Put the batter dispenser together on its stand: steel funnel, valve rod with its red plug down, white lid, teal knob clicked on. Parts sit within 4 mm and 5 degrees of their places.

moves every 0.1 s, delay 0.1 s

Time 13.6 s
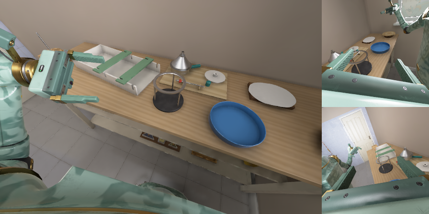C552 R601523294415507552553514584110e624577229 L460546312598517509503533406110e389590263

hold
B502502501
B506509503
B513518506
B519526509
B523532512
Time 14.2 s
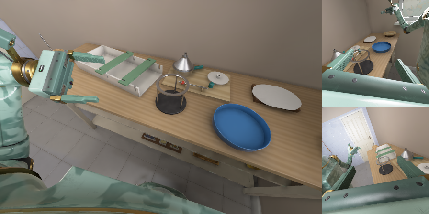C552 R601523294415507552553514584110e625577228 L460545312598518510503534406110e390590262

R499500501 B526537513
B527538513
L499500500 B526537512
B524533512
B520528510
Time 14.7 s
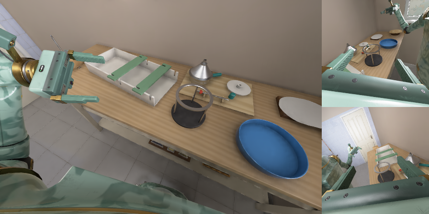C552 R601523294415507552553514584110e626577227 L460546312598517509503533406110e391590261

B514520507
B508511504
hold
hold
hold
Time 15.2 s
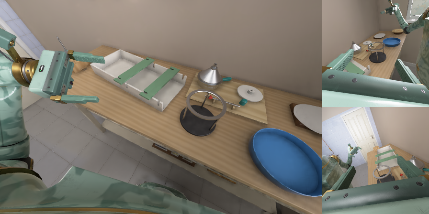C552 R601523294415507552553514584110e624577229 L460546312598517509503533406110e389590263

hold
hold
R497504508498502498460
R494509519495505496460
R488515535490509493460
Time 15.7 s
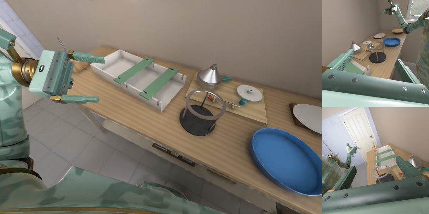C552 R600525297417511555556515582074e625577230 L460546312598518510503534406110e389590263

R484521547486513491482
R482525556485515489500e503486520
R482527558484516488500e502484527
R482528559483517488500e500481533
R482528559483518488500e496479538
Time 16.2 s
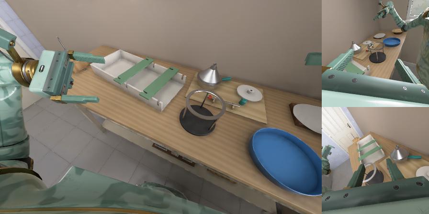C552 R592537322435539565575522563056e626571237 L461546312598518510503533406110e389590263

R482527559484517488500e490477544
R482526558484517488500e484476549
R482526557483517488500e478475552
R481526557484517488500e472472553
R481526557484517488500e469463550
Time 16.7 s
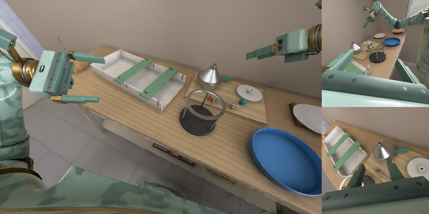C552 R582551352465570563593518532056e620559260 L461546312598518510503533406110e389590263

R481525555484517488500e464454547
R483525553485516489500e456451544
R485525549487514490500e445456542
R490526539491511492500e445474533
R494525529495508494500
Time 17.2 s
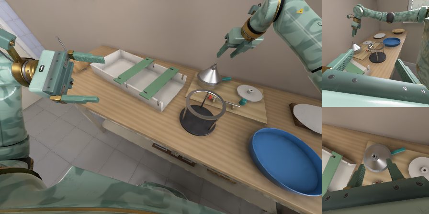C552 R573565379495588546600504503056e598537284 L461546311598518510503533406110e389590263

R497522517498504497500
R499515508
R500508503500500500500
hold
hold
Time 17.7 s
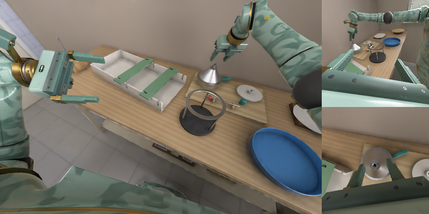C552 R572574386501590543600500498056e583536291 L460546312598518510503533406110e389590263

hold
hold
hold
R499502500500500500490
R499504500
R499508500
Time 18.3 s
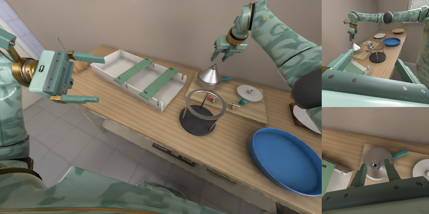C552 R572575386501590543600500498046e583536291 L460546312598518509503533406110e389590263

R499511500
R499513500
R499512501
R499510500
R499506500
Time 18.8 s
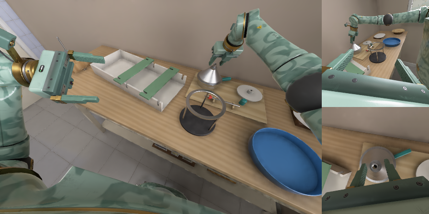C552 R572581386501590543600500498046e583539291 L460546312598518510503533406110e389590263

R500502500
hold
hold
R500499499500500500460
R500500499500500500460
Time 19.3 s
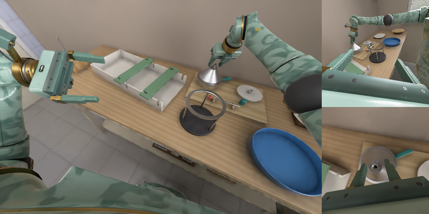C552 R571582386501590543600500498031e582540291 L460546312598518509503533406110e389590263

R500500499500500500469
hold
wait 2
R500495500 L508497504499499495460
R499488499 L518494509498499489460
R498474498500500501500 L532490517497498481464
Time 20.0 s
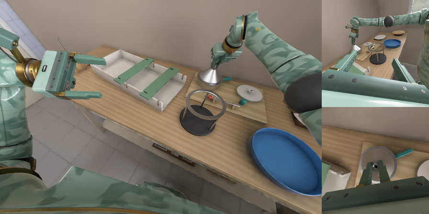C552 R571581386501590543600500498017e582540291 L463545313599513510505532406077e390591263

R496462495501499504500 L542486523497496475500
R488453487500498511500 L547484526496496471500
R480450478500497518500 L545484526496497471500e572530506
R471449469500496526500 L535487521497497477500
R465451462499495532500 L524492513498497484500
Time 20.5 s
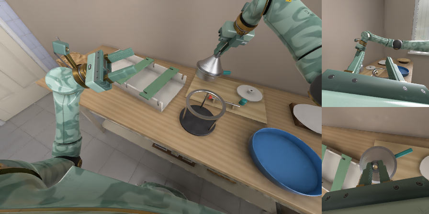C552 R565560380482589542598519501017e588532289 L484538325594470515522520405056e417606268

R461451457498494535500 L511496506499498492500
R461450456497494535500e519522489
R462449456496494535500e512526491
R462449457496493536500
R463449457495493536500
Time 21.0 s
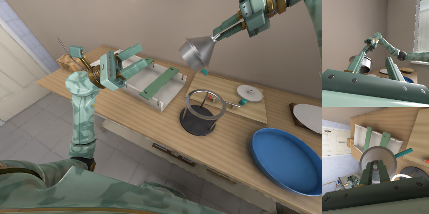C552 R546535358430563534568573506017e601540283 L488537328590461518526517405056e428609268

R464449457494494535500
R467450458494494533500
R470453461494494531500
R478463470495496525500
R486475479496497517500e480520503
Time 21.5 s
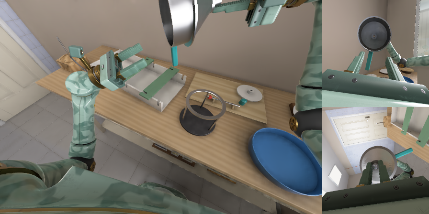C552 R529510337404516521516599501017e596556283 L488537328590461518526517405056e428609268

R493488489498498509500
hold
hold
R500498500
hold
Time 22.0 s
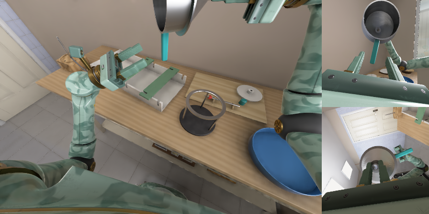C552 R526505334402506519506600499017e591561284 L488537328590461518526517405056e428609268

hold
hold
R499498499 L500499499
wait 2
R500499499500500502500
hold
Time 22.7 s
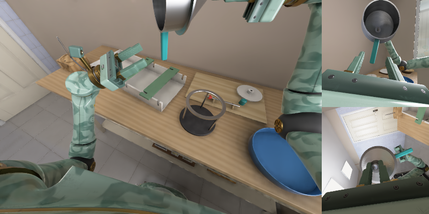C552 R526505334402506519506600499017e590561284 L488537328590461518526517405056e428609268

L502499500
L506497500
L513494501
L520491503500500499500
L524490504
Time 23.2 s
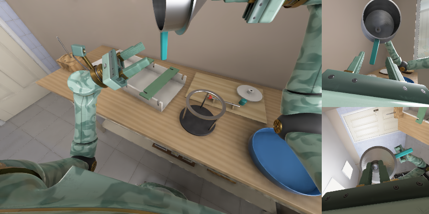C552 R526505334402505519505600499017e590562284 L492535329590461518526517405056e431608271

L524489504
L522490503500500500490
L519491503
L514493502
L509495501
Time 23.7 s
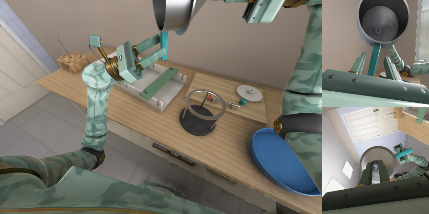C552 R526505334402505519505600499017e590562284 L504531331590460518526517405046e437606278

L505497500
hold
hold
L500500499500500500460
L500500499500500500460
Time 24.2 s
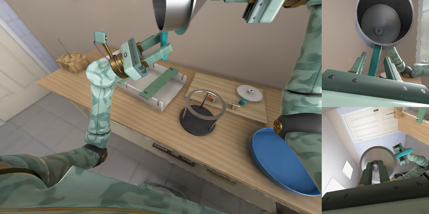C552 R526505334402505519505600499017e590562284 L506530331590460518526517405046e438606278

L500499499500500500462
L500499499
hold
hold
R500499499500500500533
hold
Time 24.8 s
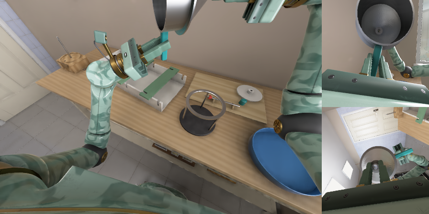C552 R526505334402505519505600499017e590562284 L506530331590460518526517405018e438606278

hold
hold
R504499498
R512499497
R524501495499501500500 L501500498500500502500
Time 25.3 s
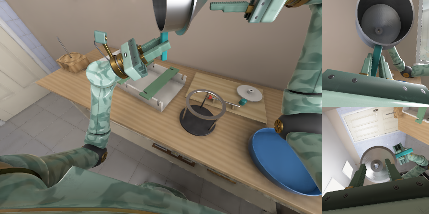C552 R529505333402505519505600499050e592561283 L506530331590460518526517405018e438606278

R535505494496503499500 L504502497498499506500e496498505
R541516495490506499490 L508505494495498513500e489493513
R540530499483510498500 L512508491492498520500e481485524
R536543504477514497500 L514510489490497526500e476475534
R534551507473516497500 L514512488489497528500e478466542
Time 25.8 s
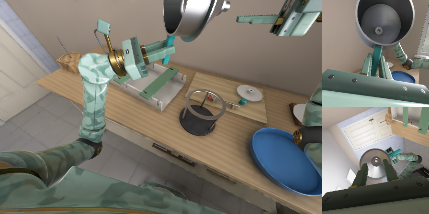C552 R546514332405512528506598480040e601565276 L509533329596484523525514404018e432603284

R533555507470517497500 L513513487489496529500e483457548
R533557507469518496500 L512513487488496530500e491448550
R533557506469518496500 L511512487488496530500
R533557505470518496500 L510512486488496529500
R533558505470518496500e512503482 L510512486488496529500
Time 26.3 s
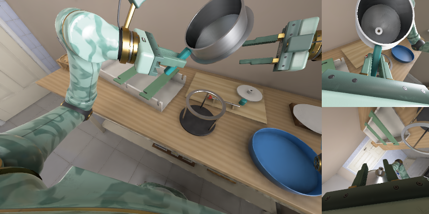C552 R563543336418537544497573432040e612572261 L516541323586543527527506404018e425578309

R533557505470518496500 L509510486488497529500e519434529
R533557504470518496500 L508509485489497528500e520434522
R533556503470518496500 L507508484489496528500e527441514
R531555503471518497500 L505511486490496525500
R528553503473516497500 L505517489492497520500
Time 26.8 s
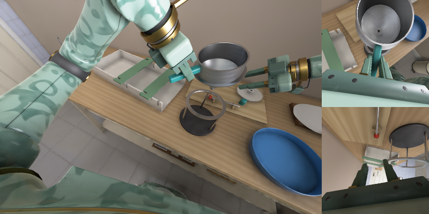C552 R580574339436566539473528408040e617573254 L521547315549586517532501405018e436544323

R520550502478513497500 L503525493495499512500
R511544502485509497500 L501531496498500505500
R503535502492505498500 L500530498500500501500e493514500
R498523502 L500523499
R498512501 L500512499500500499500
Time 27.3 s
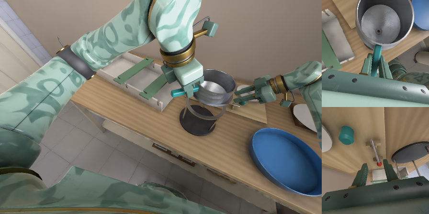C552 R588597340444578528458503410040e616573255 L522561313533594512534500406018e442541323

R499504500 L500504499
hold
hold
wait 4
L500497499
hold
